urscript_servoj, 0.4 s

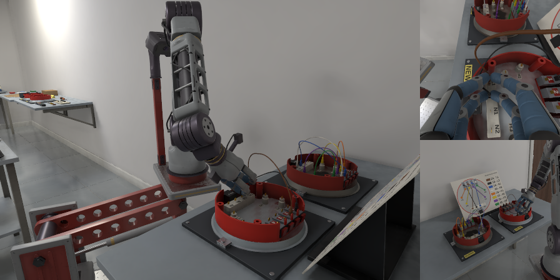R joints 104 23 118 38 70 -58, 366 -402 77, 64 22 -73, 35 -94 3, 0, tips 18 -7 146, 18 8 146, -18 6 146, -18 -9 147. Torso joints 285. Base. Camera 22 -1037 414, 34 90 -27, 93 -36 -2
servoj([1.8081, 0.4051, 2.0596, 0.6574, 1.2202, -1.0104])
rq_move(255)
set_thumb([0.018, -0.007, 0.146])
set_index([0.018, 0.008, 0.146])
set_middle([-0.018, 0.006, 0.146])
set_ring([-0.018, -0.009, 0.147])
set_torso([0.285])
set_base([0.000, 0.000, 0.0000])

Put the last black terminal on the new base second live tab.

servoj([1.8116, 0.4021, 2.0659, 0.6566, 1.2178, -1.0155])
set_thumb([0.018, -0.008, 0.147])
set_middle([-0.018, -0.045, 0.094])
set_ring([-0.018, 0.045, 0.094])
set_base([0.000, 0.000, -0.0001])
